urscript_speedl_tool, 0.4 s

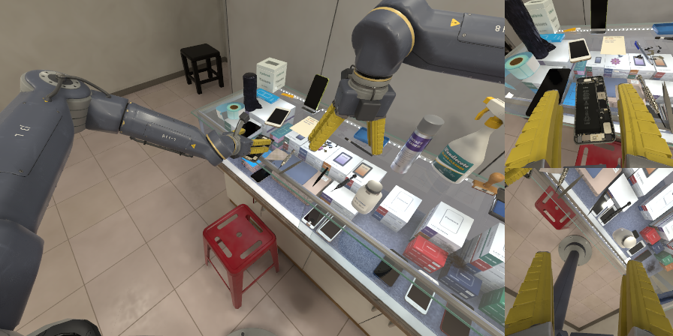R 211 342 383, 0 100 0, 100 0 -10, 110. L 9 530 641, 49 47 73, 83 0 -56, 91. Camera 1485, 0 73 68, 100 0 0

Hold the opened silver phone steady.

speedl(in_tool([0.000, 0.000, 0.000, 0.00, 0.00, 0.00]), a=5) # right
rq_move(0) # right
speedl(in_tool([-0.037, 0.008, 0.042, 0.01, 0.01, 0.01]), a=5) # left
rq_move(148) # left
